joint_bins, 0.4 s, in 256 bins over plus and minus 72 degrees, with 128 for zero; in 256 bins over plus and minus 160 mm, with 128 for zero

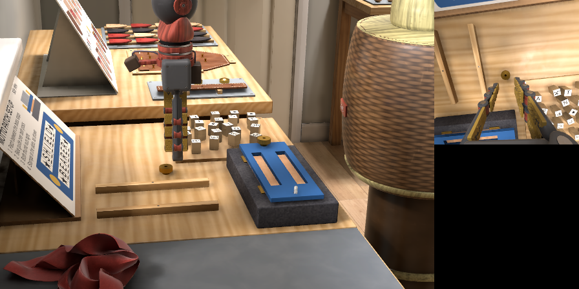R joints -25 34 32 83 0 31 -160, 572 252 49, -1 0 -100, 9 -100 0, 38. Torso joints 260. Camera 527 1555 555, -2 -93 -36, -100 2 1

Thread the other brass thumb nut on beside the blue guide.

128 129 128 127 127 128 128 74 128
